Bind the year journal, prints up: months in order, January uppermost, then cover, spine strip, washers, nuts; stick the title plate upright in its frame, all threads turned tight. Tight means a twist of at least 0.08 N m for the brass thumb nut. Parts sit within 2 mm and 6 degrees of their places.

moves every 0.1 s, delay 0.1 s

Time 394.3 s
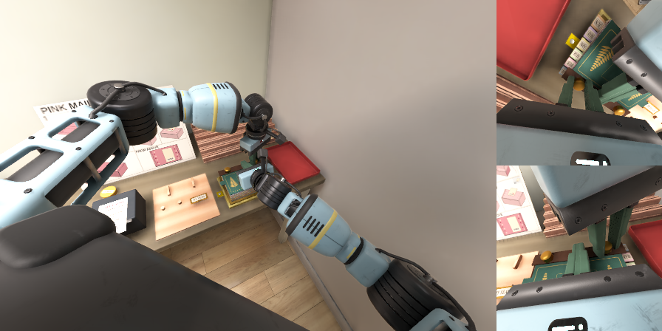C547 R494611359459536584590500544000e571594259 L505613363500600501434501425020e441541326 E522547

R500504505499500500500 L500504505499498500500
hold
hold
R500505500
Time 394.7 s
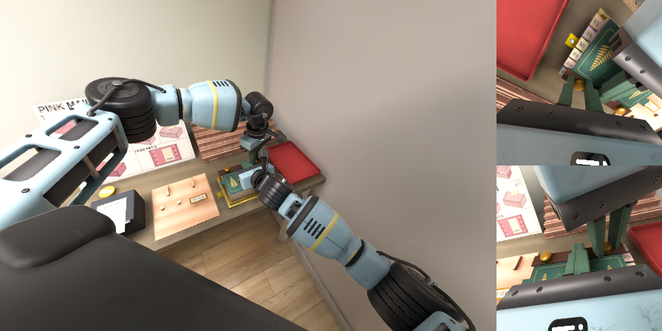C547 R494610358459535584590500544000e572594257 L505612361500600500433500426020e441540324 E522547

hold
hold
R502502499499501499500 L500503503501499500510
R503498497500502500500 L500501503
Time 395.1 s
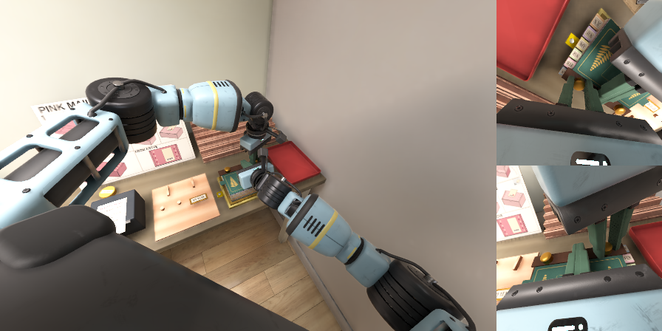C547 R494610358459536584590500544000e572593258 L506612361500600500433500425020e441540324 E522547

R500496496 L500497502
R497497496500501500500 L500488500500500499500
R497499497 L499477499
L494470498
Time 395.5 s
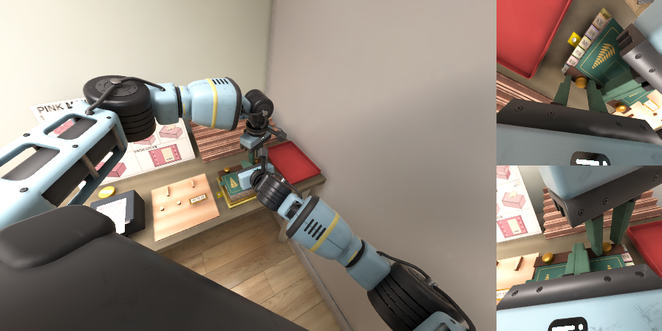C547 R494609356461536585591500542000e572594256 L505609362500600501434501425030e440539324 E522547

L480478491
L465491483
L456499480500499500500
L456502480e453493492
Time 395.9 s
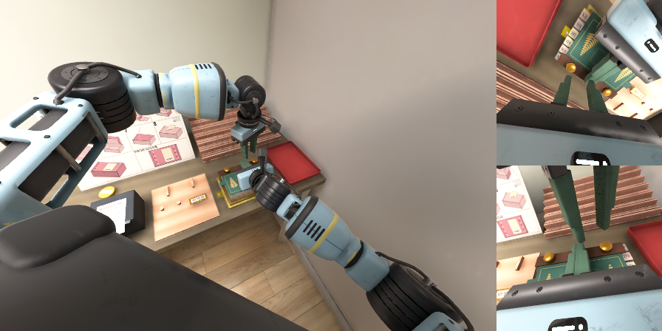C547 R494609356461536585591500542000e571595256 L497600358500600501434501425030e429533323 E522547

L464509483e463498492
L474515488
L486517493499499501500
L496514498
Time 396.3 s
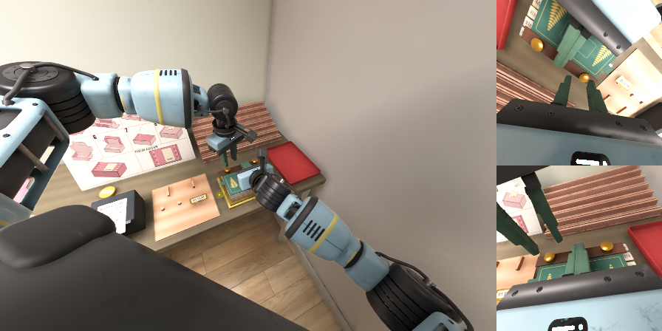C547 R494609356461536585591500542000e571595256 L482604351501600501435501424030e412533320 E522547

R500500500 L500508500500500500500
hold
hold
hold
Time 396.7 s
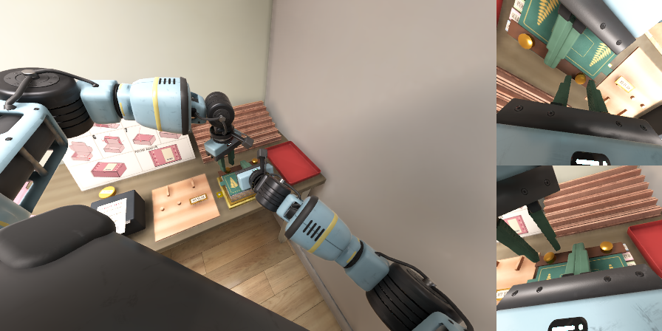C547 R494609356461536585591500542000e571595256 L480607350500600501435501424030e412535320 E522547

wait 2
L501500499
L501499498
L501499498
hold
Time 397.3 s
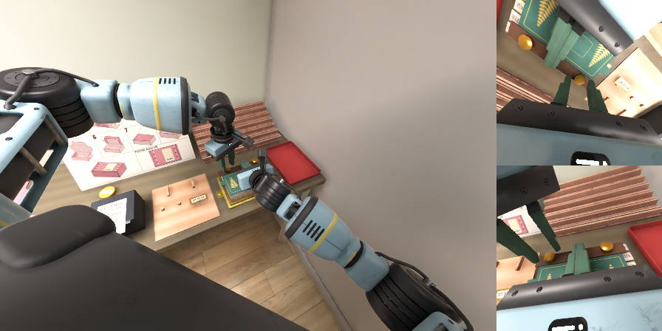C547 R494609356461536585591500542000e571595256 L481607349500600501435501424030e412535320 E522547

hold
R499505499 L499502500
R498510499 L499504500
R498515499498499499500 L499506499
